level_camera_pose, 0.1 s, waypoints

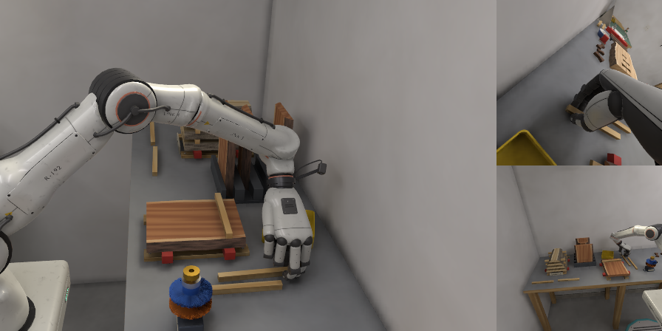R 155 720 931, 0 100 1, 20 1 -98, 12, tips 20 46 177, 34 79 178, 9 80 178, -14 57 91, -30 56 82. Base. Camera 741, 3 44 90, 100 -8 0
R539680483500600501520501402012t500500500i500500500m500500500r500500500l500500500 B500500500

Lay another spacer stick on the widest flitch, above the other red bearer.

R538681482499600501519501402001t502515497i499495499m500495498r500500496l501501496
